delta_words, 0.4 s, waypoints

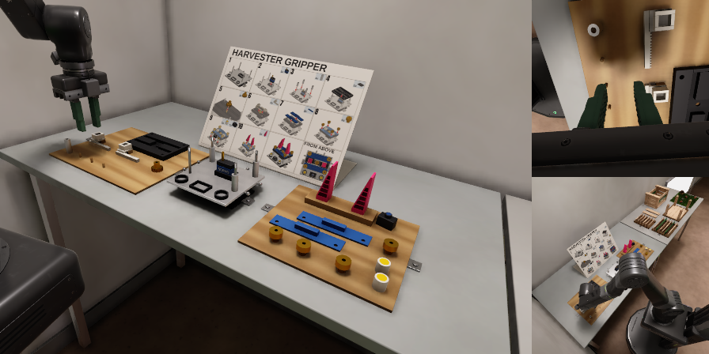R -414 312 794, 0 100 0, 51 0 86, 30. Base. Camera 399, 3 47 88, 100 -7 0

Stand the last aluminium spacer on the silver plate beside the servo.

R left 69 down 27 away 11 tipaway 0 B500500500
